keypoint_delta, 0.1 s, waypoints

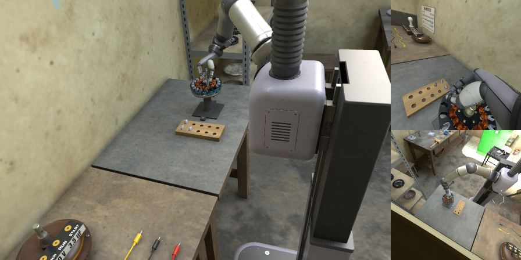R -16 598 1105, 5 83 -55, -100 -1 -9, 1, tips 14 29 104, 13 47 105, 6 37 53, -9 36 47. Base. Camera 1586, -7 61 79, 99 11 0

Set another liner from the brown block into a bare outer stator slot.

R498506495514501507524502504t501508497i501492497m500500500r500499500 B500500500
